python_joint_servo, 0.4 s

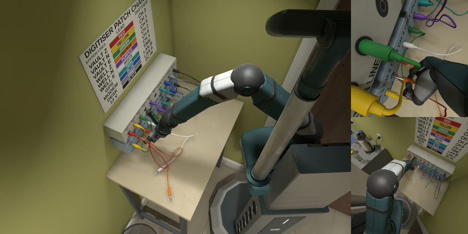R joints -79 41 101 14 130, 163 614 971, -32 75 -58, 56 -34 -76, 1, tips 16 34 106, 19 56 108, 6 45 63. Torso joints 713. Base. Camera -418 452 2004, 57 2 -82, -3 -100 -4
arm.servo_j([-1.378, 0.714, 1.763, 0.253, 2.270])
arm.gripper.move(0.001)
arm.move_thumb(0.016, 0.034, 0.106)
arm.move_index(0.019, 0.056, 0.108)
arm.move_middle(0.006, 0.045, 0.063)
torso.move(0.713)
base.move(0.000, 0.000, 0.000)

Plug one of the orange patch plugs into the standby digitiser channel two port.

arm.servo_j([-1.388, 0.694, 1.781, 0.253, 2.277])
arm.gripper.move(0.000)
arm.move_thumb(0.020, 0.052, 0.096)
arm.move_index(0.022, 0.040, 0.098)
arm.move_middle(0.006, 0.045, 0.064)
